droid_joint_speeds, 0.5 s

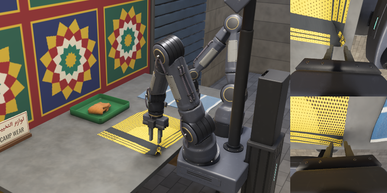R joints -1 12 2 137 -35 37 26, 294 -216 882, 0 0 -100, 9 -100 0, 34. L joints -21 19 -3 136 -32 37 -44, 292 143 882, 0 0 -100, -100 0 0, 34. Torso joints 491. Base. Camera -469 1388 1714, 51 -77 -39, -83 -55 1

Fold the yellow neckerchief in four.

[0.19, 0.17, 0.18, -0.36, 0.05, 0.18, -1.25, 0.62, 0.14, 0.12, 0.02, -0.34, 0.09, 0.16, -0.26, 0.61, 0.000, 0.000, 0.000, 0.000]
